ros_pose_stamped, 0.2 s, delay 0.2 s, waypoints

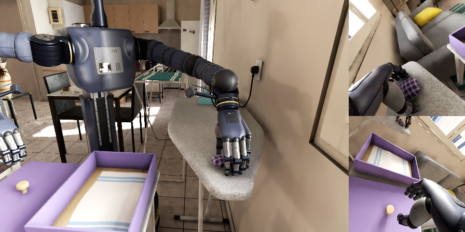R 330 -401 887, 1 -1 -100, 93 36 0, 50, tips 15 14 124, 21 79 125, 4 79 125, -12 80 122, -27 82 109. L 742 37 895, 0 -1 -100, -82 58 0, 76, tips 15 -1 124, 21 -92 125, 4 -93 125, -12 -93 122, -27 -90 109. Base. Camera 1026 -368 1192, -73 60 -33, 63 77 0
right_pose: {position: {x: 0.3303, y: -0.4014, z: 0.8868}, orientation: {x: 0.566, y: 0.825, z: -0.001, w: 0.004}}
right_gripper: {position: 0.0503}
right_thumb: {thumb_x: 0.0152, thumb_y: 0.0141, thumb_z: 0.1240}
right_index: {index_x: 0.0211, index_y: 0.0795, index_z: 0.1255}
right_middle: {middle_x: 0.0040, middle_y: 0.0793, middle_z: 0.1252}
right_ring: {ring_x: -0.0120, ring_y: 0.0802, ring_z: 0.1218}
right_little: {little_x: -0.0272, little_y: 0.0825, little_z: 0.1093}
left_pose: {position: {x: 0.7415, y: 0.0368, z: 0.8953}, orientation: {x: 0.459, y: -0.889, z: 0.003, w: 0.004}}
left_gripper: {position: 0.0763}
left_thumb: {thumb_x: 0.0150, thumb_y: -0.0011, thumb_z: 0.1242}
left_index: {index_x: 0.0210, index_y: -0.0921, index_z: 0.1253}
left_middle: {middle_x: 0.0042, middle_y: -0.0926, middle_z: 0.1252}
left_ring: {ring_x: -0.0123, ring_y: -0.0929, ring_z: 0.1218}
left_little: {little_x: -0.0269, little_y: -0.0904, little_z: 0.1087}
base: {forward: 0.0000, left: 0.0000, turn_left: 0.000}

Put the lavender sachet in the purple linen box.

right_pose: {position: {x: 0.3304, y: -0.4015, z: 0.8868}, orientation: {x: 0.563, y: 0.826, z: 0.000, w: 0.003}}
right_gripper: {position: 0.0507}
right_thumb: {thumb_x: 0.0153, thumb_y: 0.0138, thumb_z: 0.1240}
right_index: {index_x: 0.0211, index_y: 0.0797, index_z: 0.1255}
right_middle: {middle_x: 0.0041, middle_y: 0.0795, middle_z: 0.1252}
right_ring: {ring_x: -0.0121, ring_y: 0.0804, ring_z: 0.1218}
right_little: {little_x: -0.0273, little_y: 0.0826, little_z: 0.1093}
left_pose: {position: {x: 0.7412, y: 0.0366, z: 0.8946}, orientation: {x: 0.459, y: -0.889, z: 0.003, w: 0.003}}
left_gripper: {position: 0.0675}
left_thumb: {thumb_x: 0.0150, thumb_y: -0.0066, thumb_z: 0.1242}
left_index: {index_x: 0.0210, index_y: -0.0876, index_z: 0.1253}
left_middle: {middle_x: 0.0042, middle_y: -0.0881, middle_z: 0.1252}
left_ring: {ring_x: -0.0123, ring_y: -0.0889, ring_z: 0.1217}
left_little: {little_x: -0.0279, little_y: -0.0859, little_z: 0.1092}
base: {forward: 0.0001, left: 0.0000, turn_left: -0.001}
